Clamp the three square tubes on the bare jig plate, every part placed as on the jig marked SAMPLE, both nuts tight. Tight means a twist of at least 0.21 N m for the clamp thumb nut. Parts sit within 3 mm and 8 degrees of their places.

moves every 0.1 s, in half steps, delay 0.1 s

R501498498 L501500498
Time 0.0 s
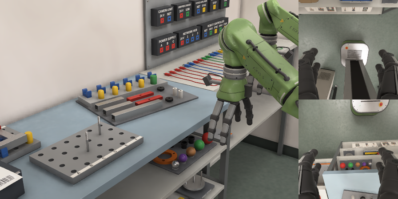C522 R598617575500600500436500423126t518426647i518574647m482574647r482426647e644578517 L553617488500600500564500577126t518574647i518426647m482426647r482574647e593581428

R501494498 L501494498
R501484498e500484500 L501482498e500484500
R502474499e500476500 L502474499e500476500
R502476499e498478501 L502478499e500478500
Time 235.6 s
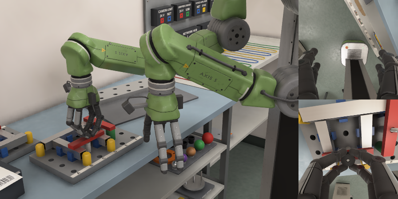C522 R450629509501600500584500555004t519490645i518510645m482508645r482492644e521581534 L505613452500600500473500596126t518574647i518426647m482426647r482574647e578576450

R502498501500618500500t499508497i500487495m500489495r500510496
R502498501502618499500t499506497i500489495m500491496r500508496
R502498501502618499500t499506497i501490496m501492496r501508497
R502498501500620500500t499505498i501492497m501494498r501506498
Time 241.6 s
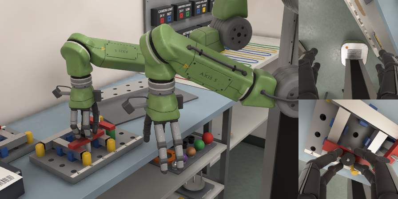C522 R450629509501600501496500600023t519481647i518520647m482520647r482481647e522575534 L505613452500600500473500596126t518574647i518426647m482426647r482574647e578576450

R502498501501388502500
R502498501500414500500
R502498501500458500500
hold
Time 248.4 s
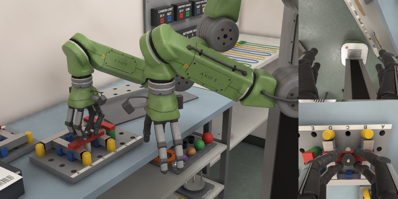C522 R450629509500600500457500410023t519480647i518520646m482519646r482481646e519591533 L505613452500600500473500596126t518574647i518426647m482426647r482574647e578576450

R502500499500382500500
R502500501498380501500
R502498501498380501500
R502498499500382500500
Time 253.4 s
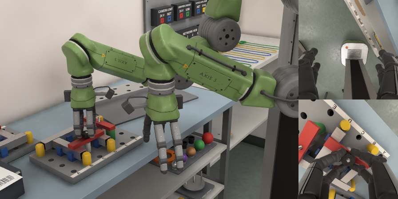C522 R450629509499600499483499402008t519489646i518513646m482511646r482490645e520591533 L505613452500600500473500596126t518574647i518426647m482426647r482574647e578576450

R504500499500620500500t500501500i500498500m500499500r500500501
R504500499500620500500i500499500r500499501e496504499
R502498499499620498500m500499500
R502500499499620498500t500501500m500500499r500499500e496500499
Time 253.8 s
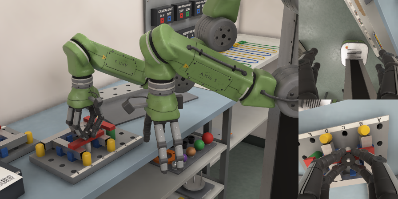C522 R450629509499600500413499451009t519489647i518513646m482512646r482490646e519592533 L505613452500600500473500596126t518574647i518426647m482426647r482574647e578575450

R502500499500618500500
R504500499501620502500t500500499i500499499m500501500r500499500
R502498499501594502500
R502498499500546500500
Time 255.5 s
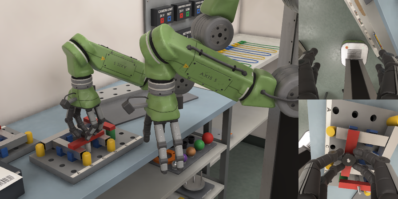C522 R450629509500600501411499545020t519483646i518519646m482518646r482483646e518594533 L505613452500600500473500596126t518574647i518426647m482426647r482574647e578575450

R502498501500476500500m500501501r500498501
R502500501500432500500t499499501
R502500501500400500500i500501500m500501501
R502498501500390500500
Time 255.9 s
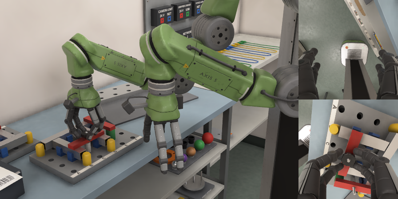C522 R450629509499600501401499514021t519482646i518519647m482519646r482481647e519593533 L505613452500600500473500596126t518574647i518426647m482426647r482574647e578575450

R502498501498388501500
R502500501500388500500
R502500499500388500500
R502498499500388500500
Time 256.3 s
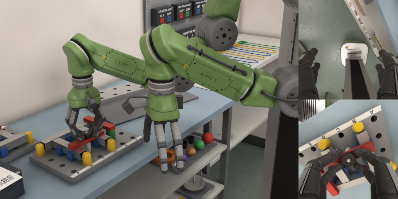C522 R450629509499600500423499436022t518481647i518519647m482519647r482481647e519591533 L505613452500600500473500596126t518574647i518426647m482426647r482574647e578575450

R502498501500388500500
R502498501500388500500
R502498499500388500500
R500498500500390500500
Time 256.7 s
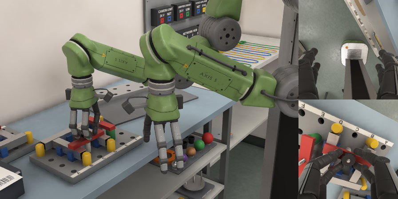C522 R450629509500600499495499400022t518481647i518519647m482519647r482481647e520589533 L505613452500600500473500596126t518574647i518426647m482426647r482574647e578575450

R502500499500388500500
R502498501498388501500
R502498499498388501500
R501498502501390502500
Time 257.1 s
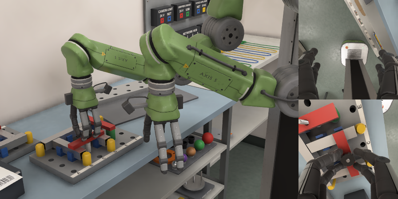C522 R450629509501600499571499429022t518481647i518519647m482519647r482481647e520586534 L505613452500600500473500596126t518574647i518426647m482426647r482574647e578575450

R502498501500388500500
R502498499500388500500
R502498499500388500500
R502500499500390500500
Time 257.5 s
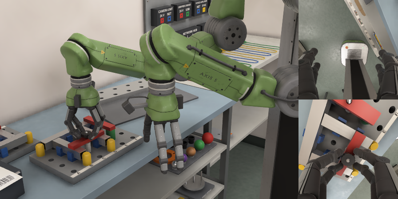C522 R450629509501600500600499505022t518481647i518519647m482519647r482481647e521582534 L505613452500600500473500596126t518574647i518426647m482426647r482574647e578575450

R502498499498390501500
R502498501498388501500
R502498501499388502500
R502498501501388502500
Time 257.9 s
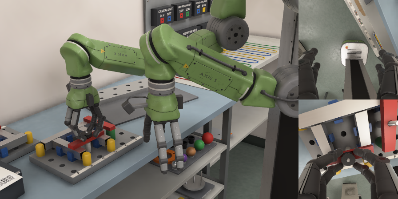C522 R450629509501600500564499577022t518481647i518519647m482519647r482481647e521579534 L505613452500600500473500596126t518574647i518426647m482426647r482574647e578575450

R504500501500388500500
R502498499500390500500
R500498500500390500500
R502498499500388500500
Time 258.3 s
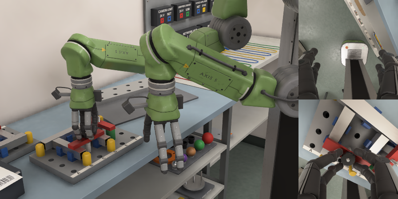C522 R450629509500600501487499599022t518481647i518519647m482519647r482481647e522576534 L505613452500600500473500596126t518574647i518426647m482426647r482574647e578575450

R502500501498414501500
R502500501498458501500
hold
hold
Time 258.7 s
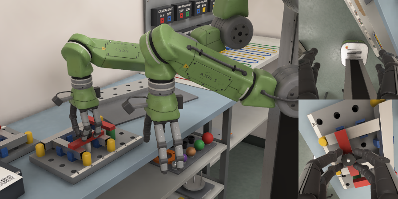C522 R450629509500600500440500580022t518481647i518519647m482519647r482481647e523574534 L505613452500600500473500596126t518574647i518426647m482426647r482574647e578575450

Rt500504500i500497500m500497500r500503500
Rt500506500i500495500m500495500r500505500
Rt500506500i500495500m500495500r500505500
Rt500506500i500495500m500495500r500505500
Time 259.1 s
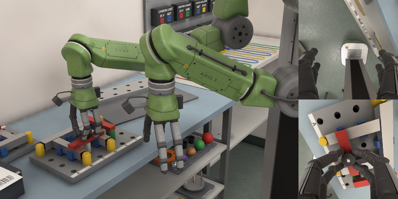C522 R450629509500600500441500581015t518485647i518516647m482516647r482484647e523574534 L505613452500600500473500596126t518574647i518426647m482426647r482574647e578575450

Rt500501499i500495500m500494500r500505500
Ri500494500m500494500r500505500
Ri500494499m500499499r500506499
Ri500493499r500506499
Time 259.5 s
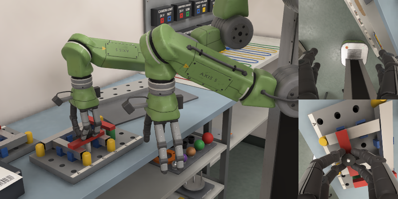C522 R450629509500600500441500581011t518486647i518513648m482512648r482488647e522574534 L505613452500600500473500596126t518574647i518426647m482426647r482574647e578575450

Ri500493499m500501499r500507499
Ri500493499
Ri500495498m500498499r500503498
Rt500506498i500489495m500491497r500510496
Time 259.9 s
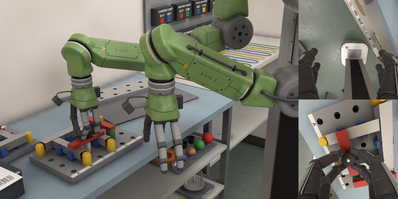C522 R450629509500600500441500581010t518486647i518512648m482513647r482490648e522574534 L505613452500600500473500596126t518574647i518426647m482426647r482574647e578575450

Rt500510496i500482491m500484493r500516492
Rt500511495i500480490m500484493r500518491
R502498499500506500500t500509496r500518491
R502498499500548500500t500509496i500481491m500486494r500518491
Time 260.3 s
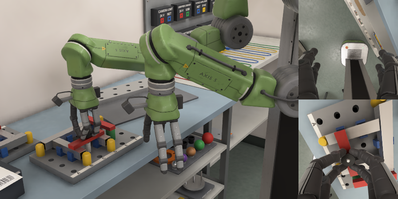C522 R450630509500600500442500582005t519489645i518510647m482510645r482491646e522574534 L505613452500600500473500596126t518574647i518426647m482426647r482574647e578575450

R502496499500592500500
R502496499500614500500t500509496i500481491m500485493r500519491
R502496499500618500500
R502496499500618500500m500485493
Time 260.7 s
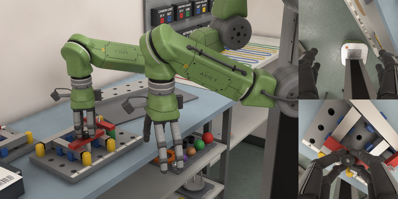C522 R450630509501600500515500599004t519490645i518509647m482509645r482491646e522578534 L505613452500600500473500596126t518574647i518426647m482426647r482574647e578575450

R502496499502618499500
R502496499502618499500
R500496500501620502500
R500496500501618502500
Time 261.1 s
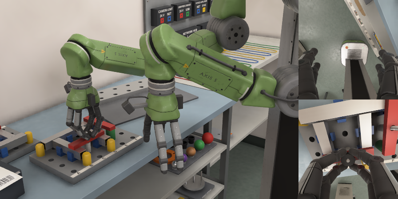C522 R450630509501600500586500551003t519490645i518509646m482509645r482492646e521581534 L505613452500600500473500596126t518574647i518426647m482426647r482574647e578575450

R500496500500618500500
R500496500500618500500
R500496500500618500500
R502496499502618499500
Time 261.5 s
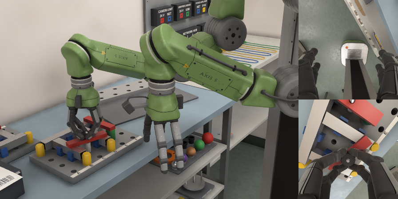C522 R450630509500600500594500467003t519490645i518509646m482509645r482492646e521585534 L505613452500600500473500596126t518574647i518426647m482426647r482574647e578575450

R502496501500620500500
R502496501500618500500
R502496501500618500500
R502494501500618500500
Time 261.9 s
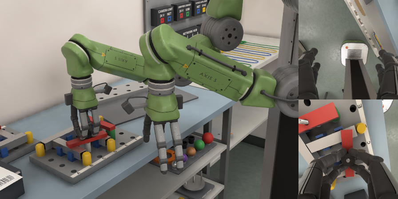C522 R450630509500600500535500406002t519490645i518508646m482510646r482492646e520588533 L505613452500600500473500596126t518574647i518426647m482426647r482574647e578575450

R502494501500620500500
R502494501500620500500
R502494501500620500500
R502494501500620500500
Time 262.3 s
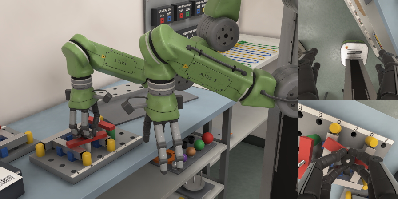C522 R449630509500600500451500413000t520491645i518507646m482509645r482494646e519591533 L505613452500600500473500596126t518574647i518426647m482426647r482574647e578575450

R502494501500620500500
R502494501500620500500t499509497i500483492m500484493
R502494501500614500500
R502494501500574500500
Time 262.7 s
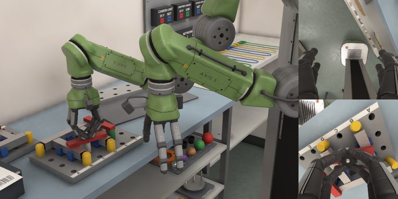C522 R449630509500600500402500479002t520490646i518508647m482507645r482497645e518593533 L505613452500600500473500596126t518574647i518426647m482426647r482574647e578575450

R506494498500530500500
hold
hold
R506494498500536500500
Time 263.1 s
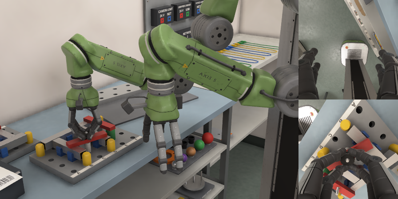C522 R449630509500600500400500491002t520489646i518507646m482507645r482498645e518594533 L505613452500600500473500596126t518574647i518426647m482426647r482574647e578575450

R506494498502564499500
R506492498502550499500t499513494i500482491m500484493r500513493
hold
hold
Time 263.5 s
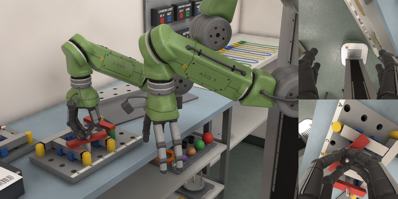C522 R449630510500600499402500519000t520490646i518504646m482509646r482499645e518594533 L504613452500600500473500596126t518574647i518426647m482426647r482574647e578575450

hold
Rt499506497i500491495m500488495r500505496
R505494496502508501500t499496500i500504499m500502499r500491500
Rt499490501i500514501m500510501r500482502
R505492496502506499500t499490501i500516501m500511501r500480502
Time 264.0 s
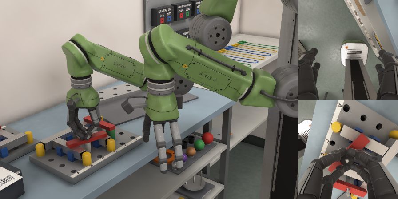C522 R449630510499600499402499521005t520487646i518508646m482511646r482498644e519595533 L505613452500600500473500596126t518574647i518426647m482426647r482574647e578575450

R507492496t498491501i500515501r500477503
Rt498495500i500507500r500481502
Rt499500500i500501500r500492501
R500498500r500501500
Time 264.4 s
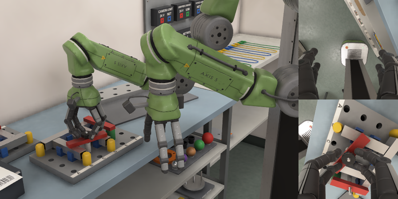C522 R450629509499600500403499522027t518478647i518521647m482519647r482475647e518594533 L505613452500600500473500596126t518574647i518426647m482426647r482574647e578575450

R501486502r500505500
R502472506500498500500t500501500
R505466519502488499500r500503500
R509466539502474499500
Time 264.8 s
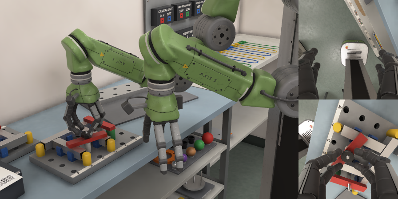C522 R449624511500600501402500519024t518480647i518520647m482520647r482480647e518590533 L505613452500600500473500596126t518574647i518426647m482426647r482574647e578575450

R512476561502460499500
R513486577502448499500
R513494594504438501500
R516498604504430501500
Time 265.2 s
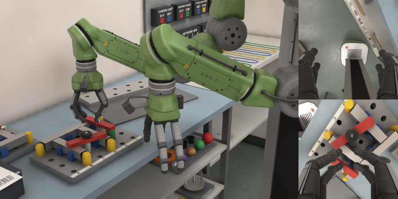C522 R452621527499600502402499482024t518480647i518520647m482520647r482480647e524586539 L505613452500600500473500596126t518574647i518426647m482426647r482574647e578575450

R519500609504426501500
R522498610505426503500
R525498607505426503500
R529498606505426503500
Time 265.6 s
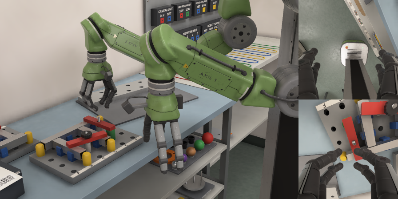C522 R456621550496600503426499433024t518480647i518520647m482520647r482480647e531585546 L505613452500600500473500596126t518574647i518426647m482426647r482574647e578575450

R531500606505426503500
R532500603505426505500
R536500602504424505500
R540500601503424503500
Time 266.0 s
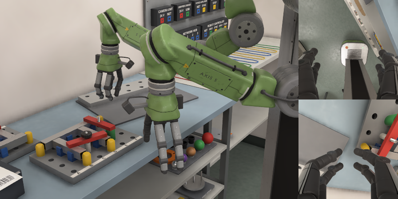C522 R463621573491600501472498404024t518480647i518520647m482520647r482480647e539584551 L505613452500600500473500596126t518574647i518426647m482426647r482574647e578576450

R544500600503426503500
R547498597502426506500
R551498598501424504500
R553498597501424504500
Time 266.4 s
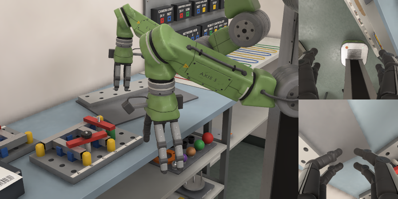C522 R473621594489599495528499404024t518480647i518520647m482520647r482480647e541580555 L505613452500600500473500596126t518574647i518426647m482426647r482574647e577576450

R557500594501426504500
R560502591499426504500
R564504590499424502500
R565508588499424502500
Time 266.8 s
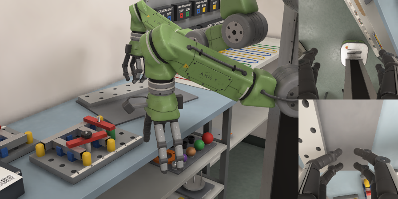C522 R486622614490599487574499433024t518480647i518520647m482520647r482480647e540574563 L505613452500600500473500596126t518574647i518426647m482426647r482574647e577576450

R568512589499424502500
R567516587499426502500
R566526584499428502500
R562534576498434501500
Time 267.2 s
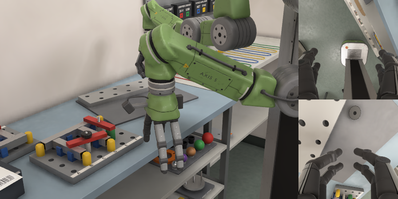C522 R500626632497598481598500482024t518480647i518520647m482520647r482480647e539567576 L505613452500600500473500596126t518574647i518426647m482426647r482574647e577576450

R552542561500446500500
R538548541502460499500
R523548523502478499500
R509540510502490499500
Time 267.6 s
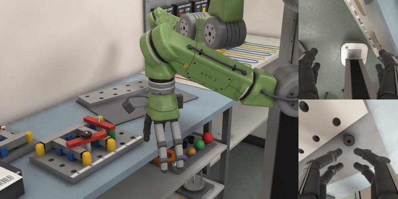C522 R509636642503598479599500512024t518480647i518520647m482520647r482480647e538567585 L505613452500600500473500596126t518574647i518426647m482426647r482574647e578576450

R502522501
hold
R501500498
hold
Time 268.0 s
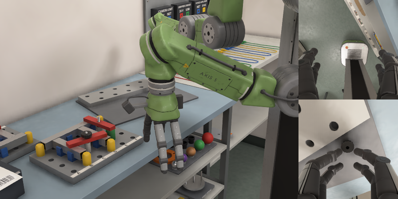C522 R509639643503598480599499513024t518480647i518520647m482520647r482480647e538569585 L505613452500600500473500596126t518574647i518426647m482426647r482574647e578576450

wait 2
Rt500495500i500505500m500505500r500495500
R499500498502498501500t500491500i500509500m500509500r500491500
Ri500508500
R501502498
